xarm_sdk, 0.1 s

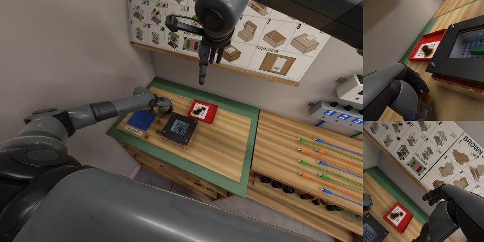R 503 49 453, 0 0 -100, 100 0 0, 96, tips 17 -13 122, 29 106 123, 6 107 125, -18 107 121. L 582 250 52, 0 -1 -100, -72 70 -1, 18, tips 17 -29 123, 25 -65 125, 6 -64 125, -13 -41 58. Base. Head 16 56. Camera 119 20 712, 54 15 -83, 28 -96 0
right.set_servo_cartesian([503.1, 49.4, 453.2, -180.0, 0.0, 90.0])
right.set_gripper_position(850)
right.move_thumb(16.8, -12.7, 121.9)
right.move_index(29.1, 106.0, 123.5)
right.move_middle(5.6, 107.0, 124.6)
right.move_ring(-18.0, 106.8, 121.1)
left.set_servo_cartesian([581.5, 249.5, 51.7, -179.7, -0.5, -134.1])
left.set_gripper_position(164)
left.move_thumb(17.2, -29.1, 122.9)
left.move_index(25.1, -64.5, 124.6)
left.move_middle(5.6, -63.7, 124.9)
left.move_ring(-13.4, -41.4, 57.8)
base.move(0.0, 0.0, 0.0)
head.move(16.0, 56.0)

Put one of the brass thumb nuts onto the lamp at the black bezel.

right.set_servo_cartesian([502.7, 49.1, 453.4, -180.0, 0.0, 90.0])
left.set_servo_cartesian([579.8, 241.8, 88.5, -179.7, -0.5, -129.6])
left.set_gripper_position(33)
left.move_thumb(18.8, -46.6, 117.4)
left.move_index(24.1, -55.8, 122.4)
left.move_middle(5.6, -53.3, 120.9)
left.move_ring(-13.2, -41.2, 57.9)
base.move(-0.1, 0.0, 0.0)
